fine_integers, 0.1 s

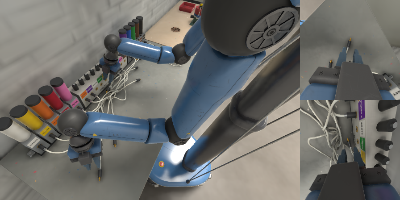R 547 61 945, 22 14 -96, 97 9 24, 24. L 315 438 941, -17 21 -96, 73 69 2, 24. Base. Camera 99 460 1507, 25 -55 -80, -88 -47 5
54663,6081,94530,20356,22662,3973,2423,31483,43831,94114,-11420,-26555,-1858,2424,0,0,0

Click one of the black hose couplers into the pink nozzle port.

54586,6582,94295,20040,22913,4102,2423,31050,44205,94082,-10829,-26776,-1776,2424,-4,-4,2
